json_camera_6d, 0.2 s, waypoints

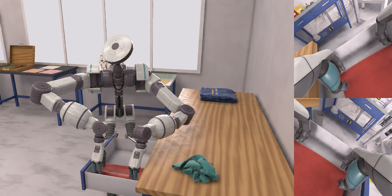R -276 431 1489, 6 85 53, -25 53 -81, 39, tips 21 28 153, 30 87 155, 6 88 154. L -63 449 1433, 6 85 52, 25 -52 82, 39, tips 21 -28 153, 30 -87 154, 6 -87 154. Base. Camera 1587, 0 -95 -31
{"right": {"position": [-0.276, 0.431, 1.489], "rotation": [0.965, 0.087, -0.246, -0.254, 0.525, -0.812], "gripper": 0.039, "thumb": [0.021, 0.028, 0.153], "index": [0.030, 0.087, 0.155], "middle": [0.006, 0.088, 0.154]}, "left": {"position": [-0.063, 0.449, 1.433], "rotation": [-0.966, -0.079, 0.247, 0.252, -0.519, 0.817], "gripper": 0.039, "thumb": [0.021, -0.028, 0.153], "index": [0.030, -0.087, 0.154], "middle": [0.006, -0.087, 0.154]}, "base": [0.000, 0.000, 0.000]}

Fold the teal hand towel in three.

{"right": {"position": [-0.276, 0.430, 1.487], "rotation": [0.965, 0.087, -0.247, -0.255, 0.525, -0.812], "gripper": 0.038, "thumb": [0.022, 0.028, 0.153], "index": [0.030, 0.088, 0.154], "middle": [0.006, 0.088, 0.154]}, "left": {"position": [-0.064, 0.448, 1.431], "rotation": [-0.966, -0.079, 0.247, 0.251, -0.519, 0.817], "gripper": 0.038, "thumb": [0.021, -0.028, 0.153], "index": [0.030, -0.088, 0.155], "middle": [0.006, -0.087, 0.154]}, "base": [0.000, 0.000, 0.000]}
